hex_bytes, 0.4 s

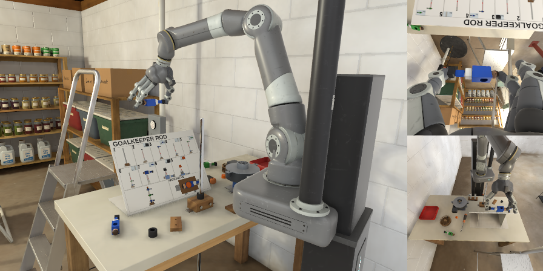R -221 132 1293, -30 89 34, -77 -2 -64, 107, tips 0 -69 176, 30 95 176, 0 61 178, -30 95 176. Base. Camera 546, 1 22 98, 100 -2 0

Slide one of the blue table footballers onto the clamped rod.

8027FF7FC80080080065A80080080080080080080080080080080080046A8017FD
